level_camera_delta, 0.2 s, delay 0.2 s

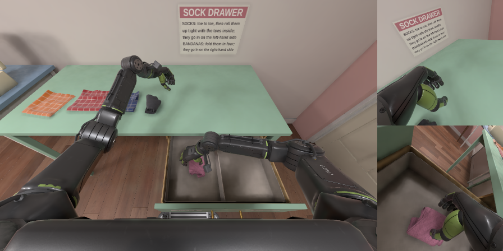R 23 651 250, 18 98 -1, -98 19 6, 63, tips 15 8 124, 21 85 125, 4 86 125, -13 86 122, -28 89 109. L -96 402 584, 37 93 4, -36 18 -92, 29, tips 15 -25 124, 21 -69 125, 4 -69 126, -13 -70 122, -28 -71 109. Base. Head 0 52. Camera 721, 0 79 61, 100 0 0

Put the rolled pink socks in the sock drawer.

R497511500500500498495t501506500i500496500m500498500r500499500l500498500 L500500500t500499500i500500500m500501500l500500500 B500500500
